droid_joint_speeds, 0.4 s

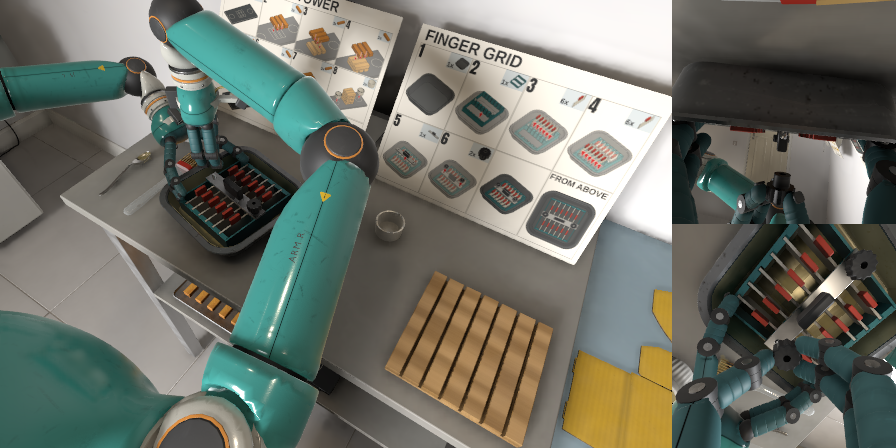R joints 130 36 -69 76 101 -102 -130, 531 23 107, -1 1 -100, -94 -35 0, 15, tips 0 -16 145, 12 17 146, -12 15 146. L joints 115 59 -87 73 -19 75 0, 537 41 49, -40 -78 -48, 90 -42 -6, 126, tips 0 74 146, 12 -73 146, -12 -73 146. Torso joints 340. Camera 68 -328 594, 61 15 -78, 29 -96 4

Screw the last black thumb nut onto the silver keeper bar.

[-0.06, -0.08, -0.02, -0.01, -0.07, 0.07, -0.05, 0.99, 0.000, 0.000, 0.000, 0.000, 0.000, 0.000, 0.000, 0.000, 0.000, 0.00, 0.01, 0.00, 0.00, 0.00, 0.00, 0.00, 0.00, 0.000, 0.002, -0.002, 0.000, 0.000, 0.000, 0.000, 0.000, 0.000, 0.000]
